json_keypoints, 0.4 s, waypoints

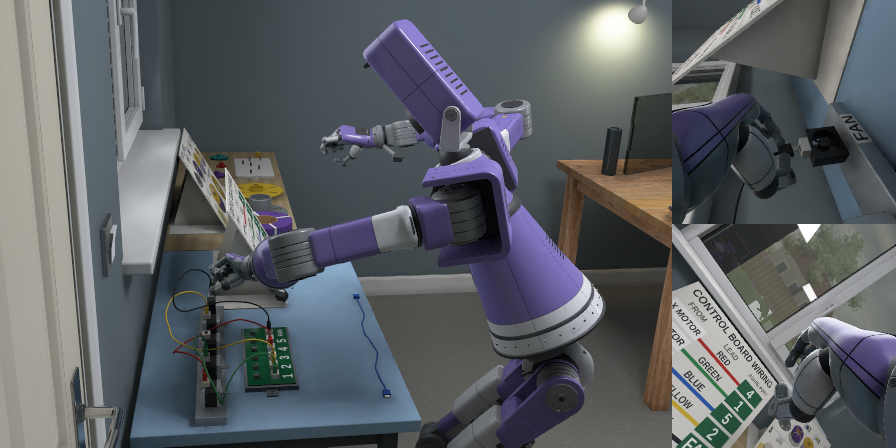R 468 -424 335, 71 -7 -70, 65 44 62, 14, tips 17 27 106, 17 67 108, 7 43 74, -10 40 66. L 662 -13 93, 81 25 -53, -37 92 -13, 4, tips 17 -34 106, 18 -61 108, 7 -45 63, -10 -43 56. Base. Camera 0 1576 843, 20 -92 -32, -97 -22 3
{"right": {"points": [382.0, -415.1, 418.3, 456.5, -431.4, 324.1, 478.5, -416.4, 345.0], "thumb": [17.5, 26.6, 106.4], "index": [17.2, 67.5, 107.8], "middle": [6.6, 43.4, 74.3], "ring": [-9.9, 40.5, 66.2]}, "left": {"points": [564.9, -43.4, 157.4, 657.2, -1.9, 91.9, 666.2, -23.9, 95.0], "thumb": [17.4, -33.8, 106.2], "index": [18.4, -60.6, 107.9], "middle": [6.7, -44.9, 62.6], "ring": [-9.9, -43.5, 55.8]}, "base": [0.0, 0.0, 0.000]}

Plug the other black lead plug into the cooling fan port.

{"right": {"points": [381.9, -415.3, 417.7, 456.4, -431.8, 323.5, 478.5, -416.6, 344.5], "thumb": [16.8, 26.2, 106.7], "index": [17.1, 68.1, 107.5], "middle": [6.6, 43.5, 74.4], "ring": [-9.9, 40.6, 66.2]}, "left": {"points": [565.0, -43.0, 153.6, 657.9, -3.6, 87.9, 665.4, -22.0, 90.6], "thumb": [18.2, -42.7, 102.1], "index": [19.3, -51.6, 102.9], "middle": [6.7, -44.9, 62.5], "ring": [-9.9, -43.4, 56.0]}}
